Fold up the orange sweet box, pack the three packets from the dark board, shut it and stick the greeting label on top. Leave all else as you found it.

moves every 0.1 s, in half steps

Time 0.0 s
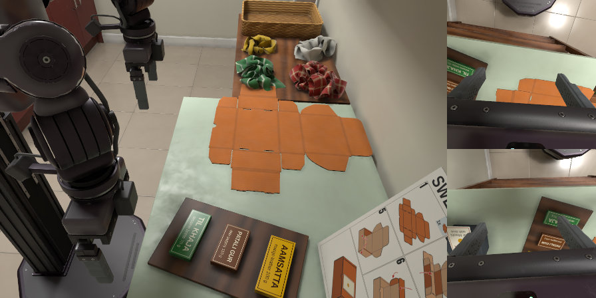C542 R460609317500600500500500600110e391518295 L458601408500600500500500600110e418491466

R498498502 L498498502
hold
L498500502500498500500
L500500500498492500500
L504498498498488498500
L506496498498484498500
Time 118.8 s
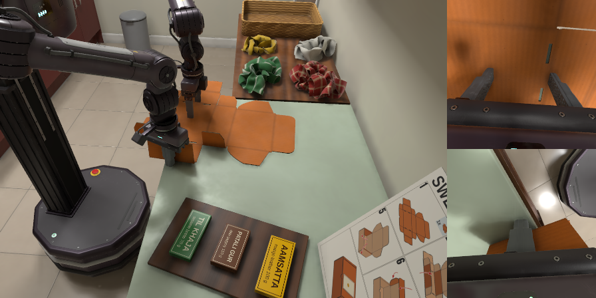C542 R464659408500600500412500548000e412554370 L477659474500600500520500598085e452557536

R503502512
R501494510502500500500
R500484508506500498500
R500478508512500497500
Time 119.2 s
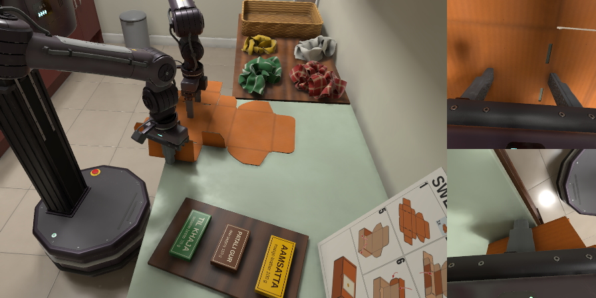C542 R464657409501600502412500548000e411554369 L477659474500600500520500598085e452557536

R501476510520498497500e477488477
R503472514528500496500e468490470
R503468520532500494500e462500468
R506464528534500494500
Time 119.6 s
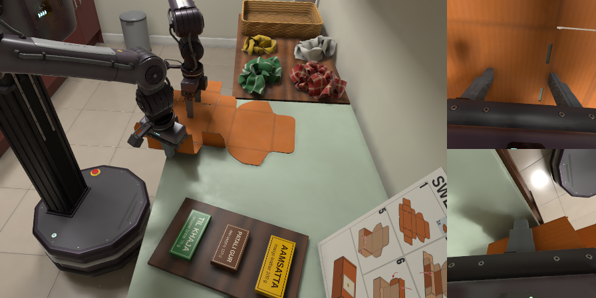C542 R464651411504597522412493547000e404553363 L477659474500600500520500598085e452557536

R506464538532498494500
R509470550522500495500
R512480563512500497500
R514492569498500500500
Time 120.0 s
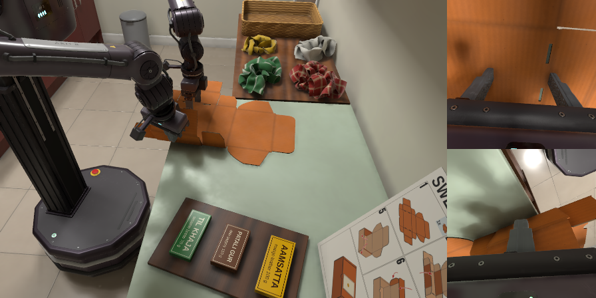C542 R466646420507593535412489546000e401554361 L477659474500600500520500598085e452557536

R514500571486500503500
R512508569482500503500
R510514560484500503500
R504512534
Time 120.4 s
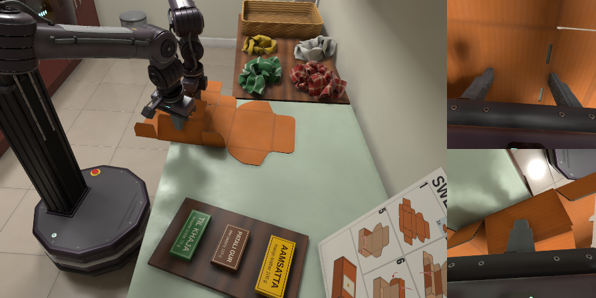C542 R469647434505597524412492547000e413554371 L477659474500600500520500598086e452557536

R501504512
R500500502500500500500
hold
hold
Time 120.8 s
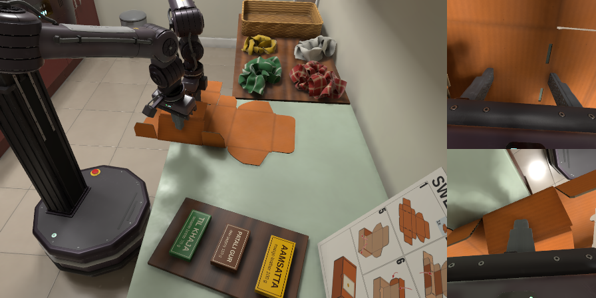C542 R469648435504597523412493547000e414554373 L477659474500600500520500598085e452557536

R492484460490500503500e494478494
R485472421480500503500e483466483
R483476407478502503500e481470483
R483478411476508505500e485474489 L496516502
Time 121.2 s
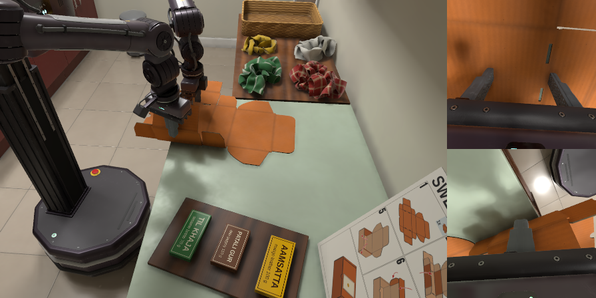C542 R466643419502600510413497549000e411548370 L477659474500600500520500598085e452557536

R488442437480520505500e488456497 L496484502500500500500
R494404466486534505500e490432509 L494452506500504500460
R498400508490550505500e504424528 L487442525500522500460
R500420542494564502540e519434547 L477460543500542500460
